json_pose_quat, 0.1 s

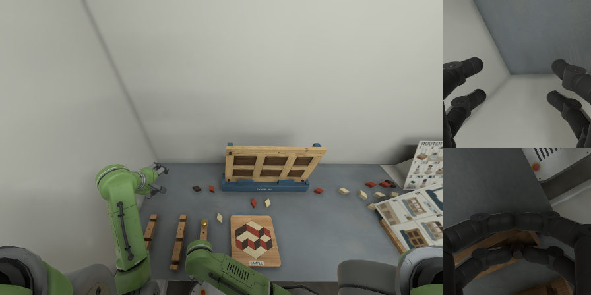R 212 73 19, 4 2 -100, -86 51 -2, 0, tips 18 -8 130, 18 5 130, -18 13 130, -18 -13 130. L 471 270 280, 57 0 -82, -75 42 -52, 66, tips 19 41 146, 18 -41 147, -18 -41 146, -18 41 146. Base. Head 0 45. Camera 112 1 830, 71 0 -71, 0 -100 0
{"right": {"position": [0.212, 0.073, 0.019], "rotation": [0.023, -0.496, 0.868, 0.001], "gripper": 0.000, "thumb": [0.018, -0.008, 0.130], "index": [0.018, 0.005, 0.130], "middle": [-0.018, 0.013, 0.130], "ring": [-0.018, -0.013, 0.130]}, "left": {"position": [0.471, 0.270, 0.280], "rotation": [0.248, -0.516, 0.804, -0.162], "gripper": 0.066, "thumb": [0.019, 0.041, 0.146], "index": [0.018, -0.041, 0.147], "middle": [-0.018, -0.041, 0.146], "ring": [-0.018, 0.041, 0.146]}, "base": [0.000, 0.000, 0.000], "head": [-0.001, 0.785]}

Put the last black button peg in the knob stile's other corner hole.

{"right": {"position": [0.212, 0.072, 0.030], "rotation": [0.022, -0.496, 0.868, 0.000], "thumb": [0.018, -0.006, 0.129], "index": [0.018, 0.002, 0.129], "middle": [-0.018, 0.010, 0.129], "ring": [-0.018, -0.010, 0.129]}}
